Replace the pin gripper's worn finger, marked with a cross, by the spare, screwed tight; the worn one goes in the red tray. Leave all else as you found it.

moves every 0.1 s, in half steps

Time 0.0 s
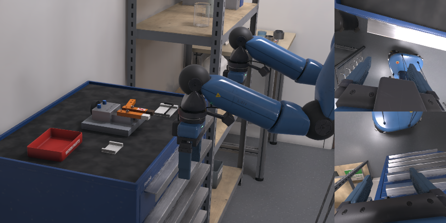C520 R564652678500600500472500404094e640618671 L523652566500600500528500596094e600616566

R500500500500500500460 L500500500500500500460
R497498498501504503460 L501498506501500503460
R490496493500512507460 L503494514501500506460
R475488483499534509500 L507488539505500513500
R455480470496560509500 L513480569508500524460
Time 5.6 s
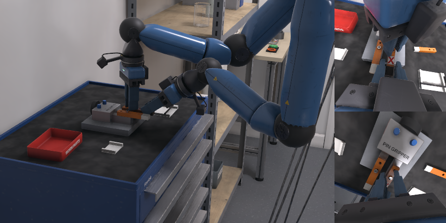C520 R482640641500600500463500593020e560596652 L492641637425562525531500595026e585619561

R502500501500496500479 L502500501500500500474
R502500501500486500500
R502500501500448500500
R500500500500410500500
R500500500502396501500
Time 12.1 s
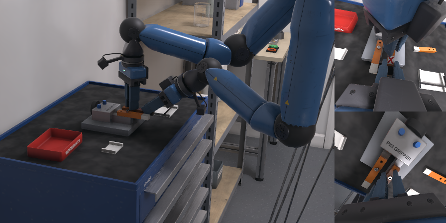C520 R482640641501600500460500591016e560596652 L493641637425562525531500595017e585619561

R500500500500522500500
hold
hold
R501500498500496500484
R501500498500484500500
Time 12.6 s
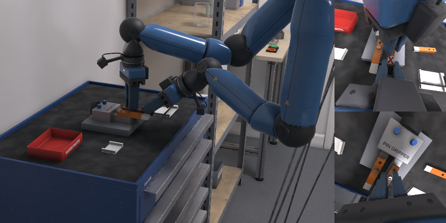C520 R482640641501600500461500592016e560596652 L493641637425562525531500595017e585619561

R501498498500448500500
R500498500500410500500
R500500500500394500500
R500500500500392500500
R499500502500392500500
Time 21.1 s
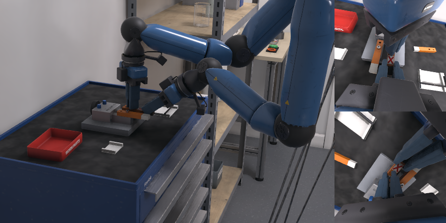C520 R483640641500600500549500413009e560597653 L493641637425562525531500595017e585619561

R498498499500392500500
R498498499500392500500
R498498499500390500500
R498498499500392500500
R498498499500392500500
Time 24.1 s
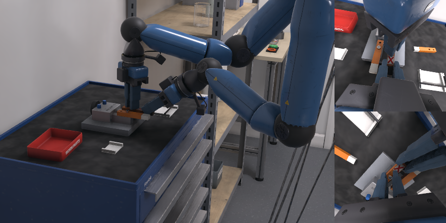C520 R482640641499600500550500413015e560597653 L493641637425562525531500595017e585619561

R500500500500610500500
R500500500500610500500
R500498500500608500500
R500498500500608500500
R500500500500610500500
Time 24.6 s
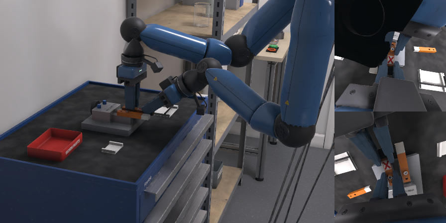C520 R482640641500600501460501408015e560597652 L493641637425562525531500595017e585619561

R501500498500608500500
R501500498499608502500
R500500500499610502500
R502500501500608500500
R500498500500608500500
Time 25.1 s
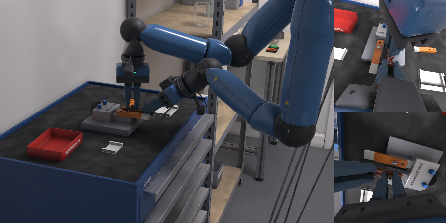C520 R483640641500600501400500498015e560597652 L493641637425562525531500595017e585619561

R500500500500610500500
R500500500500610500500
R500500500500608500500
R500500500500608500500
R502500501500600500500
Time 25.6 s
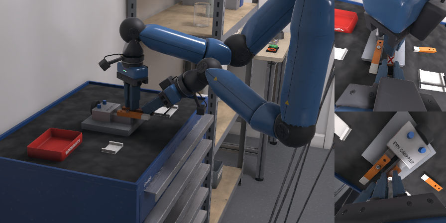C520 R482640641501600500439500579015e560596652 L493641637425562525531500595017e585619561

R502500501500562500500
R500500500500522500500
hold
hold
R501498498500496500484
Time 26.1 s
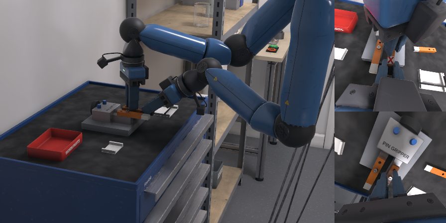C520 R482640641501600500463500593015e560596652 L493641637425562525531500595017e585619561

R501498498500484500500
R502500501500448500500
R502500501500410500500
R500500500500394500500
R500498500500392500500
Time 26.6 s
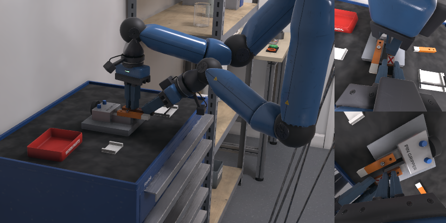C520 R483640641501600501412500548008e560597652 L493641637425562525531500595017e585619561

R500498500500392500500
R500498500500392500500
R500498500500392500500
R500498500500392500500
R500498500500392500500
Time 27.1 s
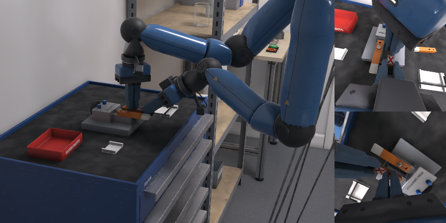C520 R483640641500600501414500450008e560597652 L493641637425562525531500595017e585619561

R500498500500390500500
R500498500500390500500
R500498500500392500500
R500498500500392500500
R500498500500392500500
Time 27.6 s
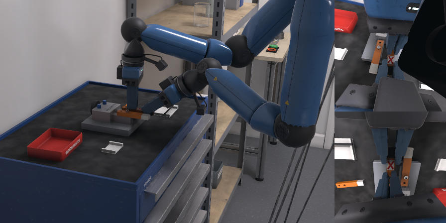C520 R483640641499600500489500401008e561597653 L493641637425562525531500595017e585619561

R500498500500392500500
R500498500500390500500
R500498500500390500500
R500498500500392500500
R500498500500392500500
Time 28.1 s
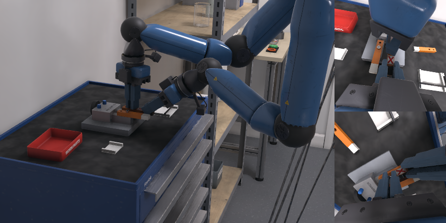C520 R483640641500600499586500448008e560597653 L493641637425562525531500595017e585619561

R500498500500392500500
R500498500500392500500
R500498500500390500500
R500498500500390500500
R500498500500392500500
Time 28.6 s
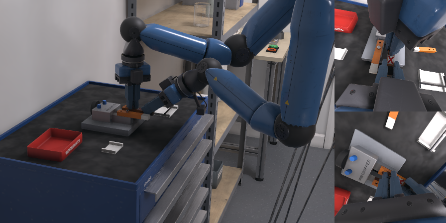C520 R483640641500600499592500538008e560597653 L493641637425562525531500595017e585619561

R500498500500392500500
R500498500500392500500
R500498500499392502500
R500498500499398502500
R500498500500436500500
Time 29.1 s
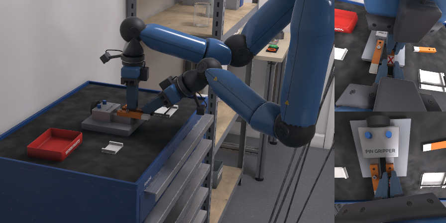C520 R483640641501600500517500599008e560597653 L493641637425562525531500595017e585619561

R500498500500478500500
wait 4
R500496500
hold
hold
R500496500500504500514
R500496500502516501508
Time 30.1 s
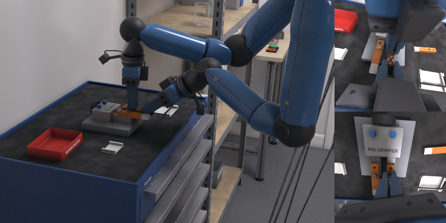C520 R483640641501600500508500600008e560597653 L493641637425562525531500595017e585619561

R500496500502552501500
R500496500500588500500
R501498498500604500500
R503502499500608500500
R502502501500610500500
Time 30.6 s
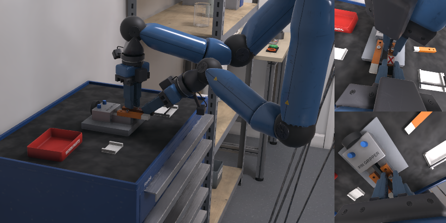C520 R483640641500600500569500573016e560597653 L493641637425562525531500595017e585619561

R500500500500610500500
R500500500500608500500
R500500500500608500500
R500500500500610500500
R500500500500610500500
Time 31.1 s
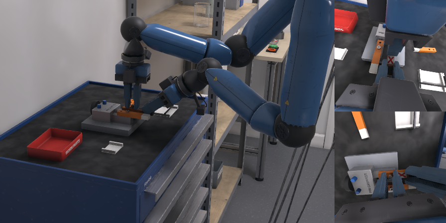C520 R483640641500600500598500478016e560597653 L493641637425562525531500595017e585619561

R500500500500608500500
R500500500500608500500
R501498498500608500500
R501498498500608500500
R500500500500608500500
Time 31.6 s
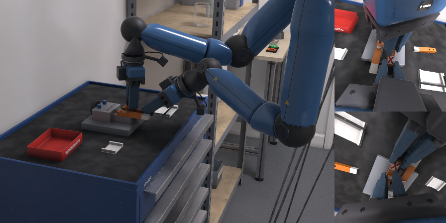C520 R483640641500600500521500402016e560597652 L493641637425562525531500595017e585619561

R500500500500610500500
R502500501500610500500
R502500501499608502500
R500500500499608502500
R500500500500608500500
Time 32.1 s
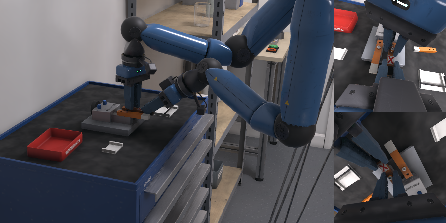C520 R483640641499600500426500432016e560597652 L493641637425562525531500595017e585619561

R500500500500610500500
R500498500500610500500
R500498500500608500500
R500500500500608500500
R500500500500608500500
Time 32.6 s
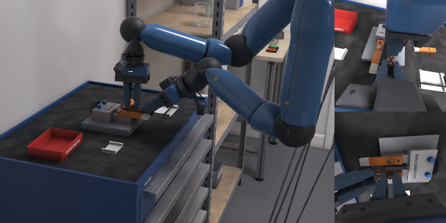C520 R483640641501600501404500529016e560597652 L493641637425562525531500595017e585619561

R500500500499610502500
R500500500499610502500
R503500499500602500500
R501498498500562500500
R500500500
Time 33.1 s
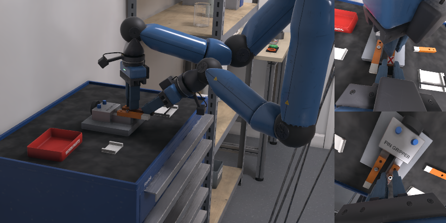C520 R483640641500600500460500592016e560597652 L493641637425562525531500595017e585619561

R500500500500502500500
hold
R500498500500500500484
R500498500500496500500
R500500500500484500500
R500500500500448500500
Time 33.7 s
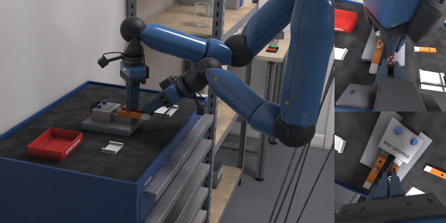C520 R483640641500600500459500591009e560597652 L493641637425562525531500595017e585619561

R500500500500412500500
R500500500500394500500
R500500500500390500500
R500500500500392500500
R500500500500392500500
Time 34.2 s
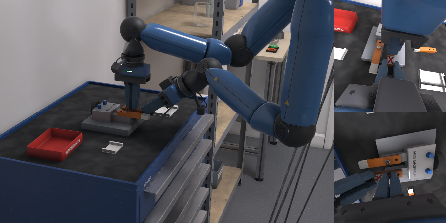C520 R483640641500600500402500519009e560597652 L493641637425562525531500595017e585619561

R500500500500392500500
R500500500500392500500
R500500500500390500500
R500500500500390500500
R500500500500392500500
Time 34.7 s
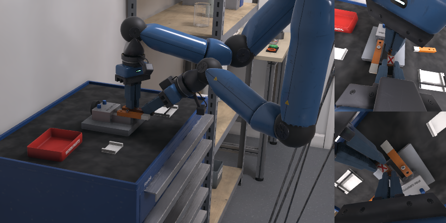C520 R483640641500600500434500425009e560597652 L493641637425562525531500595017e585619561

R500500500500392500500
R500500500500392500500
R500500500500392500500
R500500500500390500500
R500500500500390500500
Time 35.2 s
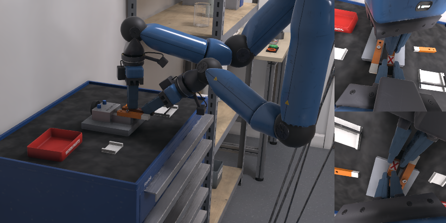C520 R483640641500600500530500405009e560597653 L493641637425562525531500595017e585619561

R500500500500392500500
R500500500500392500500
R500500500500392500500
R500500500500390500500
R500500500500390500500
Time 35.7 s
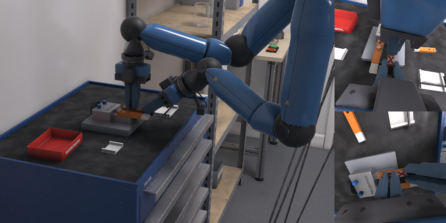C520 R483640641500600500594500467009e560597653 L493641637425562525531500595017e585619561

R500500500500392500500
R500500500500392500500
R500500500500390500500
R500500500500392500500
R500500500500392500500
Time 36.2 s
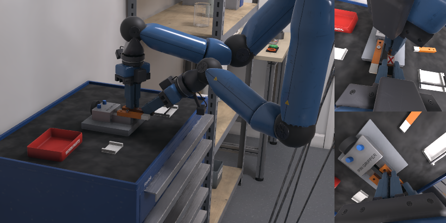C520 R483640641500600500569500572009e560597653 L493641637425562525531500595017e585619561

R500500500500392500500
R500500500500398500500
R500500500500436500500
R500500500500478500500
hold
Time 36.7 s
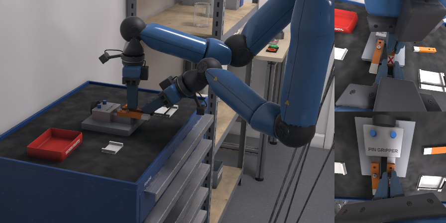C520 R483640641500600500507500600009e560597653 L493641637425562525531500595017e585619561

hold
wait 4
R500502500500504500515
R500502500500516500507
R500502500500552500500
R500502500500588500500
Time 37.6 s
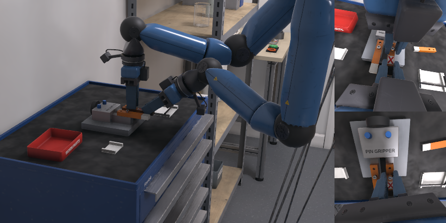C520 R483640641500600500517500598017e560597653 L493641637425562525531500595017e585619561

R500500500500604500500
R500498500500606500500
R500498500500606500500
R500500500500606500500
R500500500500608500500
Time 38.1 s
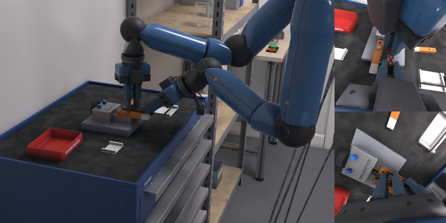C520 R483640641500600500595500531016e560597653 L493641637425562525531500595017e585619561

R501500498500608500500
R501500498500606500500
R500500500500606500500
R500498500500608500500
R502498501500606500500
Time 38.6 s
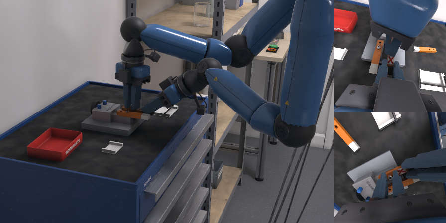C520 R483640641500600500576500435016e560597653 L493641637425562525531500595017e585619561

R502500501500606500500
R500500500500608500500
R500500500500608500500
R500500500500606500500
R500500500500606500500
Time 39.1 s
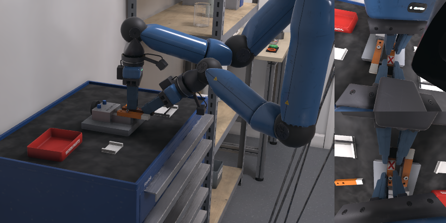C520 R483640641500600501484500401016e560597652 L493641637425562525531500595017e585619561

R500498500500606500500
R500500500499606502500
R500500500499608502500
R500500500500608500500
R500498500500600500500
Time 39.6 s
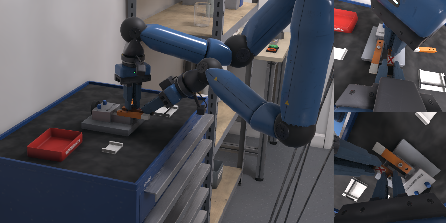C520 R483640641500600501408500462016e560597652 L493641637425562525531500595017e585619561

R501500498500562500500
hold
hold
R502498501500500500500
hold
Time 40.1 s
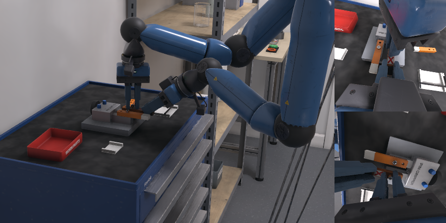C520 R483640641500600501401500488016e560597652 L493641637425562525531500595017e585619561

R500500500500498500484
R500500500500494500500
R500498500500486500500
R500498500500452500500
R500500500500416500500
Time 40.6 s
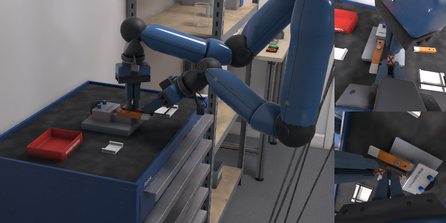C520 R483640641500600501404500471009e560597652 L493641637425562525531500595017e585619561

R500500500500402500500
R500500500500400500500
R500500500500398500500
R500500500500398500500
R500500500500398500500
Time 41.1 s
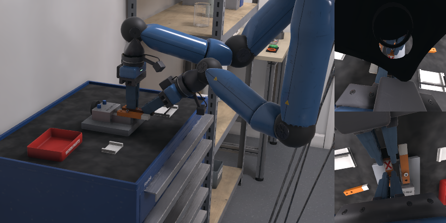C520 R483640641499600500478500402009e560597653 L493641637425562525531500595017e585619561

R500500500500398500500
R500500500500398500500
R500500500500398500500
R500500500500398500500
R500500500500398500500
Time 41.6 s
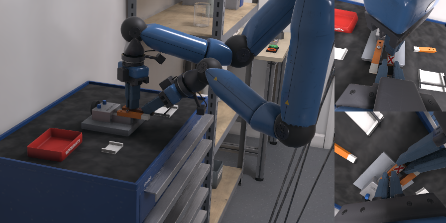C520 R483640641500600500569500427009e560597653 L493641637425562525531500595017e585619561

R500500500500398500500
R500500500500400500500
R500500500500400500500
R500500500500398500500
R500500500500398500500
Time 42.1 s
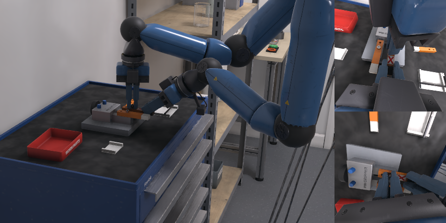C520 R483640641500600499599500515009e560597653 L493641637425562525531500595017e585619561

R500498500500398500500
R500498500500398500500
R500496500500398500500
R500496500500398500500
R500496500500406500500
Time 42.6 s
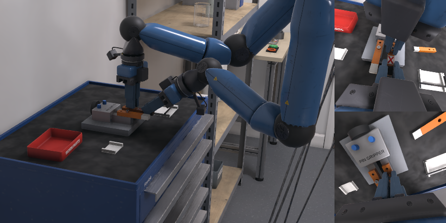C520 R483640641501600500544500590009e560596653 L493641637425562525531500595017e585619561

R500498500500442500500
R500498500499480502500
R502500501499496502500
R502500501
hold
R500498500
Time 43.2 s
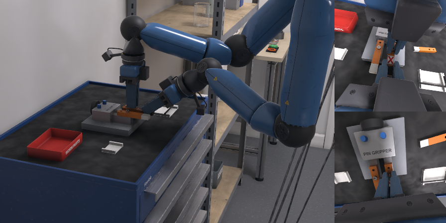C520 R483639641500600499528501596009e560597653 L493641637425562525531500595017e585619561

R501488498
R500476500
R499456502499502504500
R496444509499510509500
R496462531500530507500 L500494500
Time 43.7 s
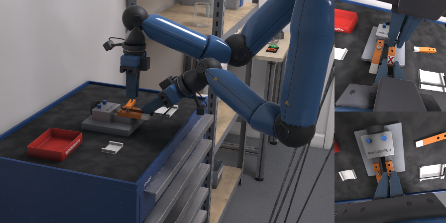C520 R482631642496600499531502595009e560596653 L493641637425562525531500595017e585619561

R495490557499554502500 L500484500
R494514580498576496500 L498468499
R494528595498592492500 L495458497498502499500
R494532602498598492500 L480456487498510496500
R494532602499598497500 L460460470496520495500
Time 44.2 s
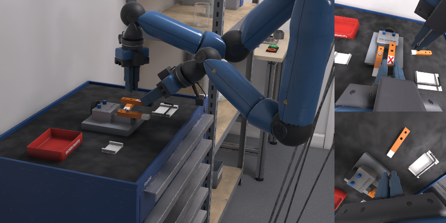C520 R480634664500600499587500550009e558595663 L491632636427563527535500594017e583619562

R493528596500594500500 L436470452494530494500
R492526586500586500500 L421482439493538493500
R493518563500562500500 L413498432493542493500
R497512537503536499500 L412512431494544494500
R497506515503516499500 L412518431496546495500
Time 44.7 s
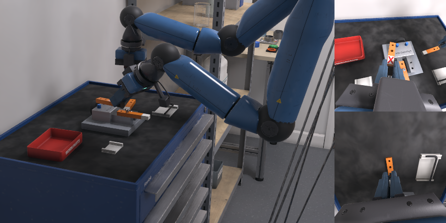C520 R479640684500600499599500485009e557594672 L470630620445570547566501575017e571618565

R499500502 L412518431497546498500
L413518432498544499500
R501498498500500500500 L416518431500544500500
L421516435500542500500
L425514440503538499500
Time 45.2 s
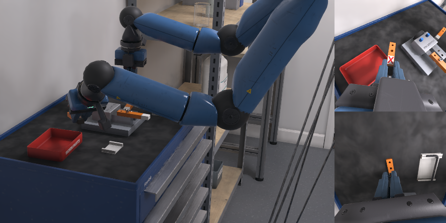C520 R478640684500600500598500483009e557593672 L446635601470570565591500541017e542608560

L433514445503534499500
L443512452502530501500
L463508465502520501500
L485502483502508501500
L498500496499502502500
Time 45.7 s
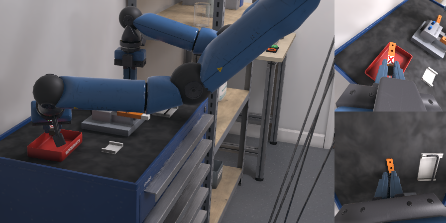C520 R478641684500600500599500483009e557593672 L433637590486568572598500520017e521592554

hold
hold
hold
R500502500 L500504500503500499500
R502514501 L499518502507500500500
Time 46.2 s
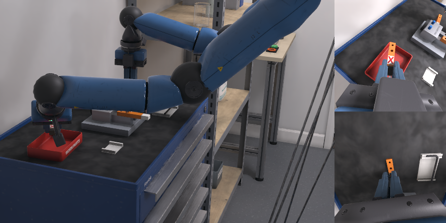C520 R478640684500600500599500483009e557593672 L433637590486568571598500519017e521591554

R503526502498500499500 L498530503509500501500
R503532502 L499534502506500502500
R503534502 L500532500
R502530501499502502500 L500534500
R502522501 L500530500
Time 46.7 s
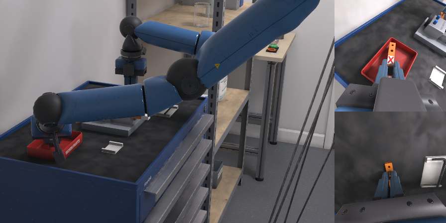C520 R479649685500600499598499482009e557594672 L433647591486565575598500519017e518588553

R503512499500500500500 L501520498
L501510498
R500498500
L500500500
hold
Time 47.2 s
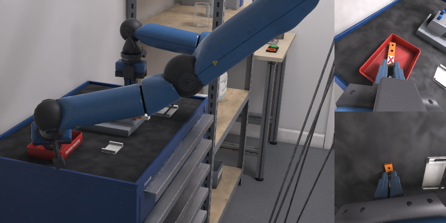C520 R479650685500600499598499482009e558594672 L433650590485565575598500519017e517587553

hold
R500500500500500500519 L502500501500500500514
L502500501500500500506
hold
hold
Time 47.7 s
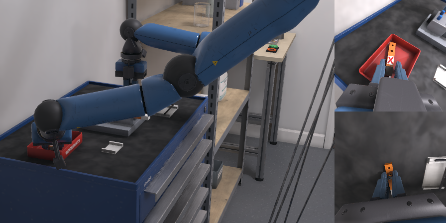C520 R479650685500600499598499482021e558594672 L433650591485565575598500519026e517587553

hold
L500498500
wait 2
R500502500 L500496500
R501512498 L501480498
R501520498502500501500 L501466498
